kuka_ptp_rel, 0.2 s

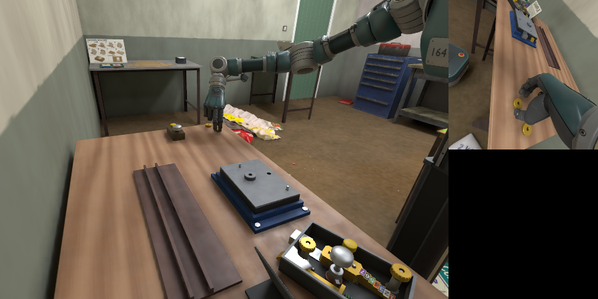R joints 39 53 -33 54 98 -82 -93, 526 -410 28, 0 0 -100, 25 97 0, 35, tips 15 22 125, 24 72 126, 6 72 125, -10 40 66, -21 40 59. Torso joints 812. Base. Camera 667 450 361, -17 -88 -45, -98 17 4

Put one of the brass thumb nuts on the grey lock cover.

PTP_REL {A1 -0.10, A2 -0.75, A3 -0.06, A4 -1.38, A5 -0.29, A6 0.37, A7 -1.10}
GRIP(35.0)
